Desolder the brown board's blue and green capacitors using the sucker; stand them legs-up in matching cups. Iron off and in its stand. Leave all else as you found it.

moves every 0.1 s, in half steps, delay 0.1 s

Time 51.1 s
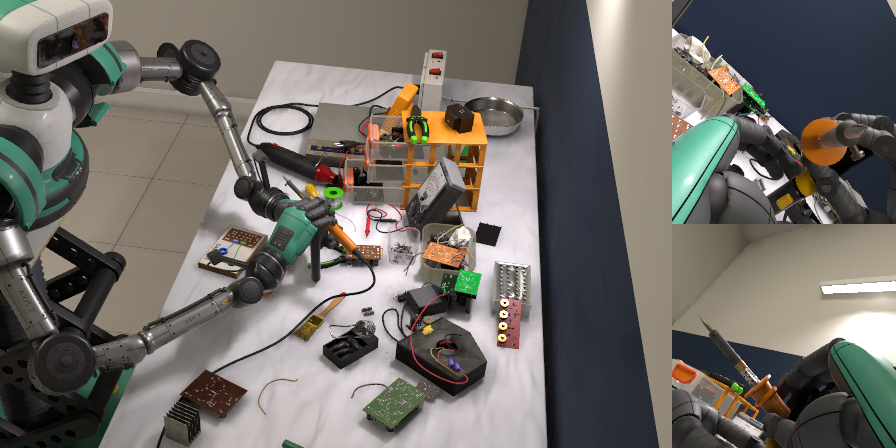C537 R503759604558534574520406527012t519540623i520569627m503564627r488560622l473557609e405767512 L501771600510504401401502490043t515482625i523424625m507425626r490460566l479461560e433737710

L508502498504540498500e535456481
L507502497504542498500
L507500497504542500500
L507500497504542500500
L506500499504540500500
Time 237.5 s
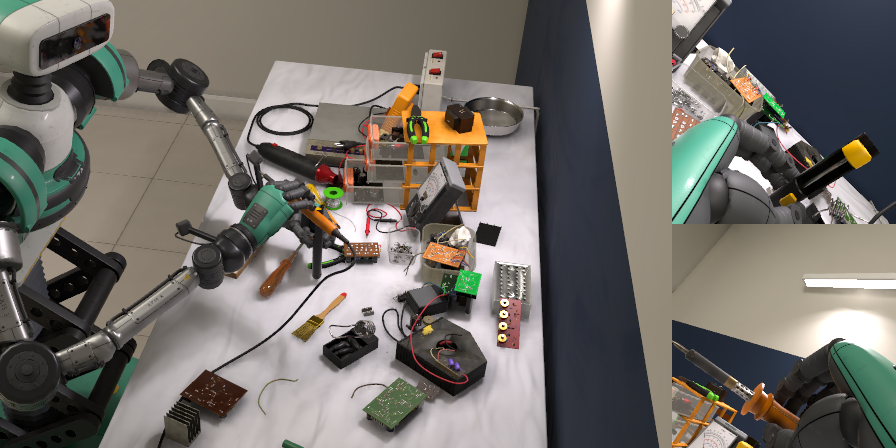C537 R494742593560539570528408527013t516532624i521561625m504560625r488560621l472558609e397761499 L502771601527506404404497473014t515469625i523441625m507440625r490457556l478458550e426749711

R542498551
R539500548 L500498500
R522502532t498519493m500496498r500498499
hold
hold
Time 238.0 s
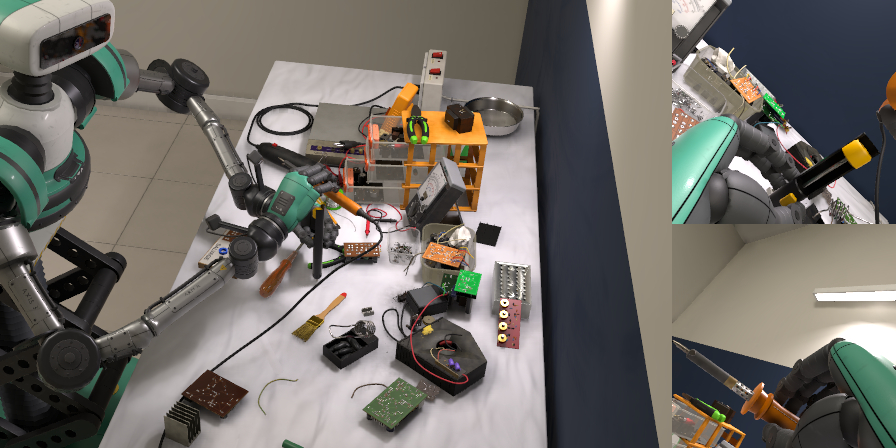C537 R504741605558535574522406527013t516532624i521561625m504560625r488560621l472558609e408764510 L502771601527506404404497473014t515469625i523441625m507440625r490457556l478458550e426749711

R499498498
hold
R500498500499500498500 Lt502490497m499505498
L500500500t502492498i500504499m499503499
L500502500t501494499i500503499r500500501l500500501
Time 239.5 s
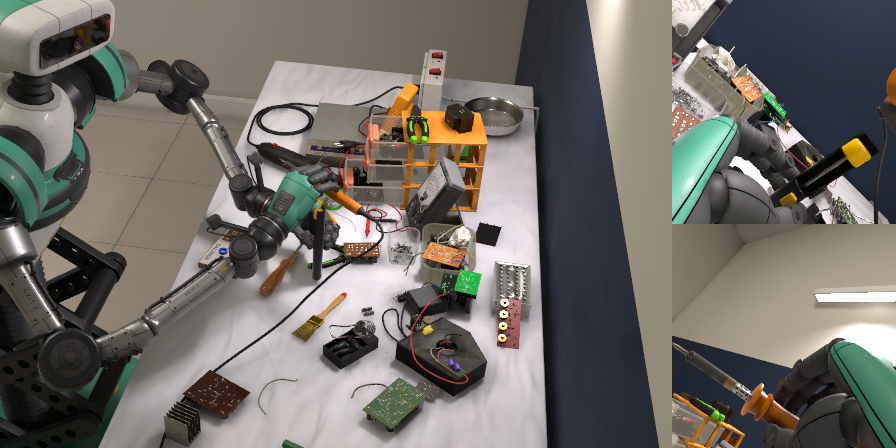C537 R504741605558535573521406527013t516532624i521561625m504560625r487560621l472558609e408764511 L502772601527506404404497473015t515470625i524440626m506439625r490459562l479460556e426750710

R500500500
R505512502
R512526503500498500500 Lr500500501l500500501
R512538503
R505542502
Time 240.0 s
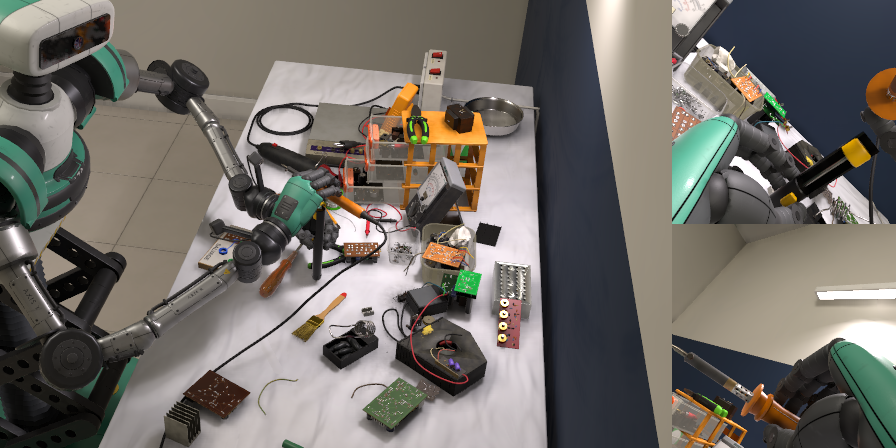C537 R505745605558535574521406527013t515532624i521561625m504560625r487560621l472558609e408765512 L502772601527506404404497473015t515470625i524440625m506439625r490459563l479460557e426750710

R500542500 Lt500497499
R500546500
R502548499
R502552499t497517493i500485495
R502548499
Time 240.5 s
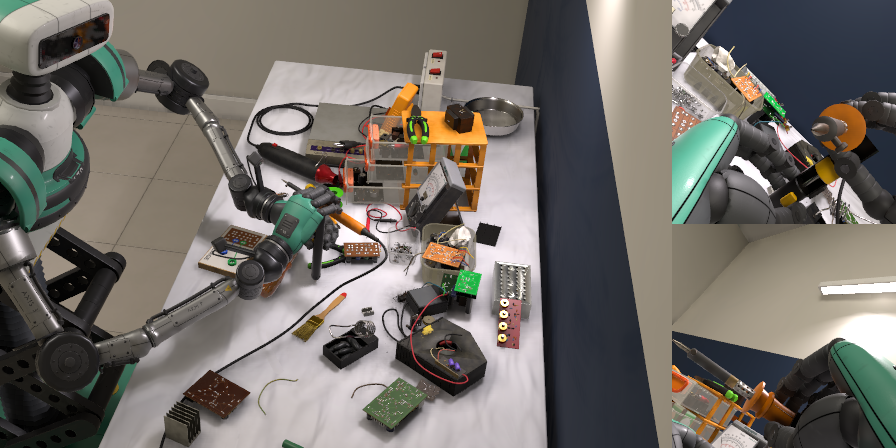C537 R505754605558534574521406527013t515535624i521563626m504562625r487562621l472558609e405770517 L502772601527506404404497473015t515470625i524439625m506439625r490459563l479460557e426750710

R504544500
R504532500t496515494i499483494m500493497r501495498l500499500
Rt501517493i499485495r500498499
hold
hold
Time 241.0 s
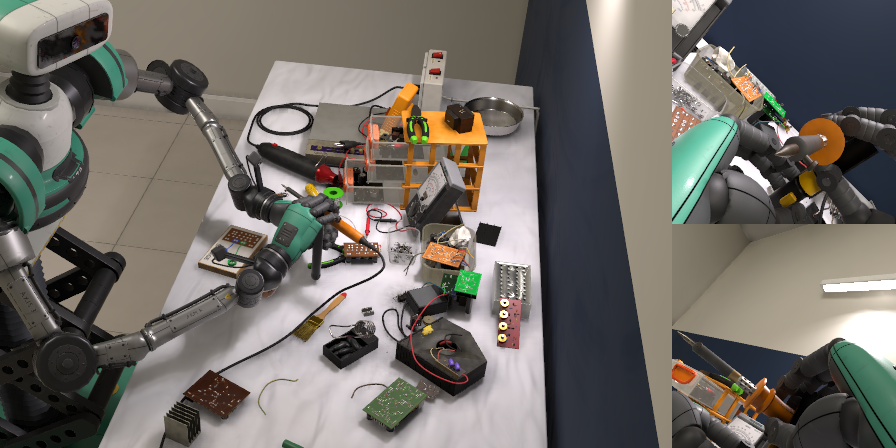C537 R505759606558534574521406527012t517538623i521565627m504564626r487563621l472557609e404772518 L502771601527506404404497473015t515470625i524439625m506439625r490459563l479460557e426750710

R504522500
hold
hold
R504512500
R504506500t499512495i499483495m501492497
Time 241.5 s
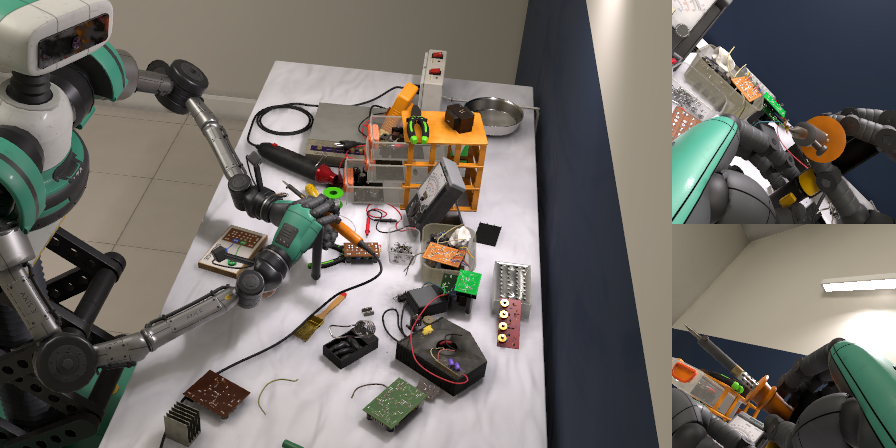C537 R505759605558535574521406527011t518539623i521567627m504564626r487563621l472557609e404772518 L502771601527506404404497473015t515470625i524440625m506439625r490459563l479460557e426750710

R504504500t498510495r501498500
Rt498510496i499484495 L500500500
Rt498509497i500485496m500493498
hold
R503506501t498509497m500494498
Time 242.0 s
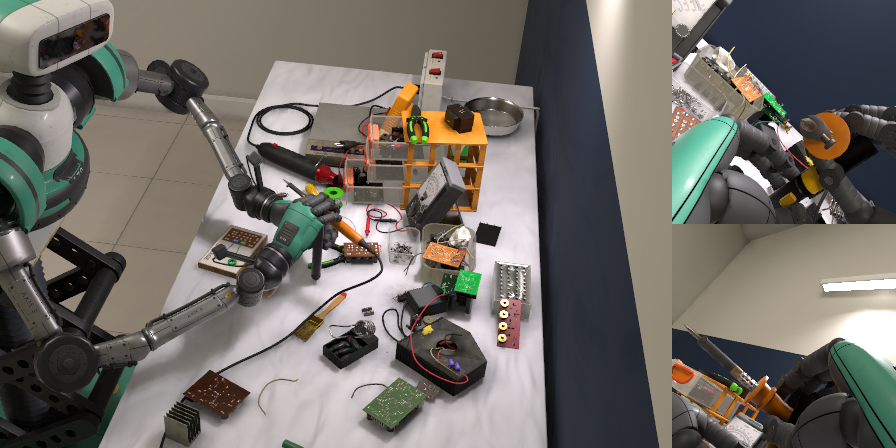C537 R505758605558535574521406527012t519538623i521566627m504564626r488563622l472557609e404772518 L502771601527506404404497473015t515470625i524440625m506439625r490459563l479460557e426750710

R501476502i499486496
R496440502t498509496
R488416494i499490497m500497498r500498499
R477422480t499514495m500498499
R462452454500502500500
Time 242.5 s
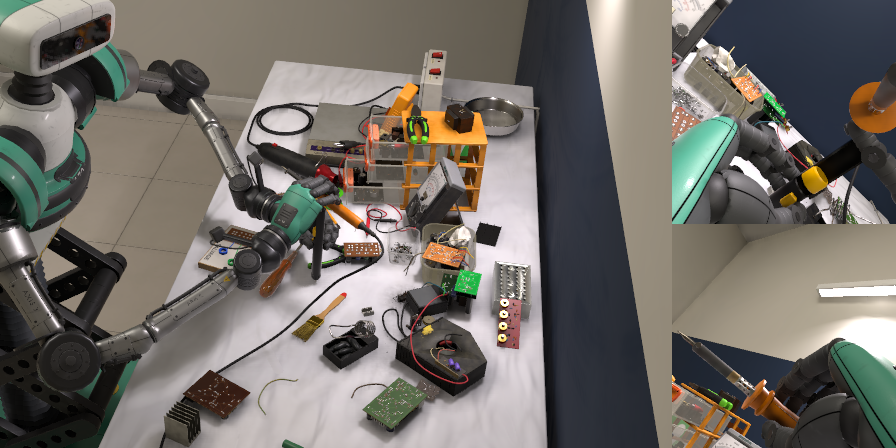C537 R503744604558535574522406527013t518534624i521563626m504562625r488561621l472557609e407765511 L502772601527506404404497473015t515470625i524440625m506440625r490459563l479460557e426750710

R450480433498506505500 L500496500
R454504438496512515500 L500478500
R465512455495518522500 L501458502
R476520474493522528500t500514495i500492498 L507450510
R481520485493522528500 L517452521
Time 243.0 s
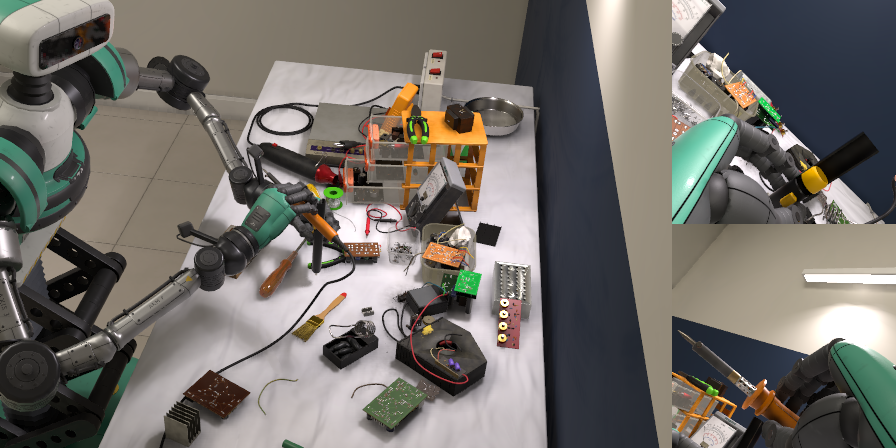C537 R494744591561544566536410527013t517534624i521563626m504562625r488561621l472557609e396759497 L502766601526506404404497473015t515470625i524440625m506440625r490459563l479460557e426748711

R485520487493522528500 L529466537501502497500
R488522488493522528500e508444472 L539480548503504496500
R490522489492522528500e515448480 L541488553503504496500
R491522491492522528500e516460488 L542488555503504496500
R491522491492522528500 L542490555
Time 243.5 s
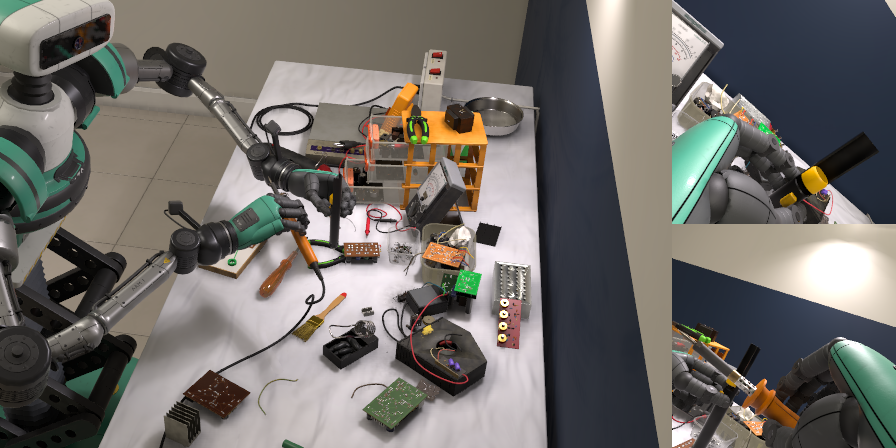C537 R491751587559563551562425522013t518535624i521564626m504562626r488561621l472557609e396746489 L511759612524507403403500476015t515470625i524440625m506440625r490459563l479460557e424742716

R491524491492524528500 L544490554501504497500
R494524492492524528500 L542488551501504497500
R497526493493522528500 L540494550504504498500
R499526494493522528500 L525496534
R499528494492522528500
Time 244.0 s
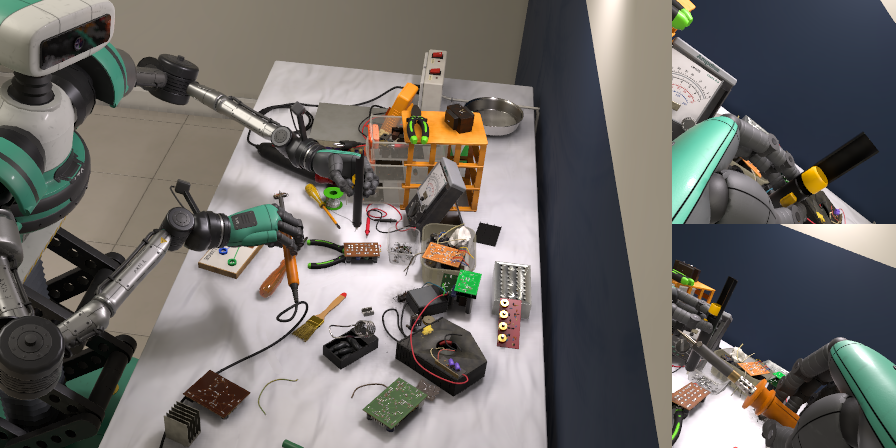C537 R489758584549580535583445511013t518535624i521564626m504562626r488561621l472557609e402742490 L522757625521509403402502479015t515470625i524440625m506440625r490459563l479460557e420748716

R501528493492522528500 L501496502
R503530492493522528500
R504532494493522528500e537498526
R505534493492524528500t501514495i500492498r500499500e539498530
R508536494492524528500e538502533
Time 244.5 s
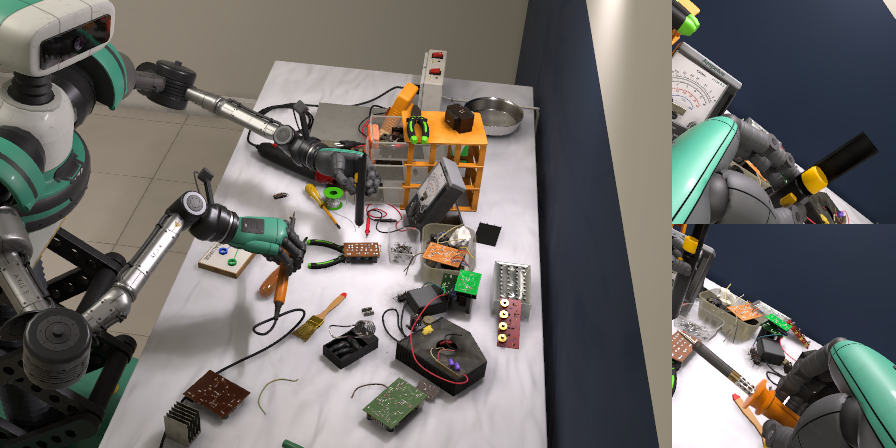C537 R489767582532592521595468496013t518535624i521564626m504562626r488561621l472557609e410742496 L522757626521509403402503479015t515470625i524440625m506440625r490459563l479460557e419751715

R508536494493522528500
R508538494493522528500
R508540494492522528500
R506550495492520524500
R505558496493516519500
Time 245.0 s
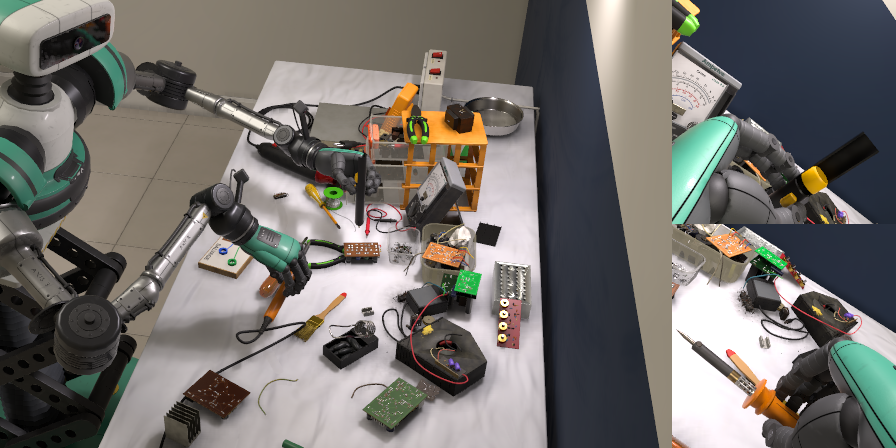C537 R490778579511599510597492477013t518535623i521564626m504563626r488562622l472557609e419744504 L522757626521509403402503479015t515470625i524440625m506440625r490459563l479460557e419751714

R503560496497510512500
R502554499e497514508
R500532500e496506502
hold
R499500498
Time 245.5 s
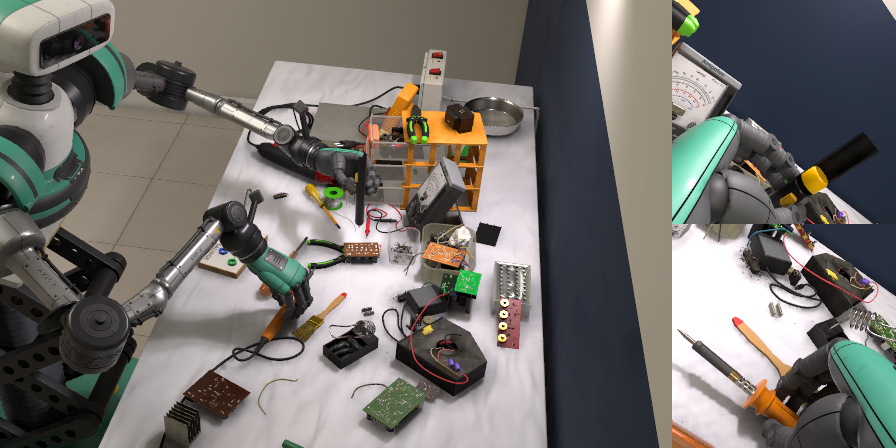C537 R491791579504600507596498471013t518535623i521564626m504563626r488562622l472557609e420747509 L522757626521509403402503479015t515470625i524440625m506440625r490459563l479460557e419751714

Rt502514495m500498500r500498499
R500500500t502517493i499491497m500497499r500497499
R498502501t503520492i499489497m500496499
R498506501502500499500t502515495i500491498r500498499
R500508500504500498500t500504499i500496500m500499500r500499500
